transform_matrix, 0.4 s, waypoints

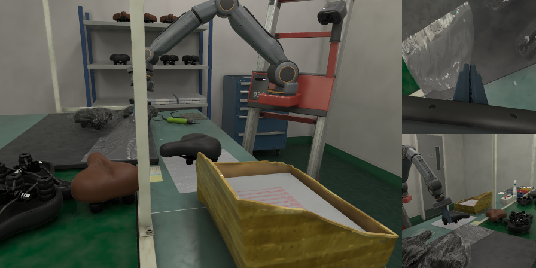R 543 -499 155, 31 -3 -95, -93 -21 -30, 2. Camera 1402 536 423, -77 -58 -27, -61 79 1
matrix: 0.187 -0.932 0.311 0.543 -0.978 -0.206 -0.030 -0.499 0.093 -0.299 -0.950 0.155; gripper: 0.002

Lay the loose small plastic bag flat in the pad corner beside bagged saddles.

matrix: 0.123 -0.961 0.247 0.497 -0.992 -0.125 0.004 -0.511 0.027 -0.245 -0.969 0.084; gripper: 0.000
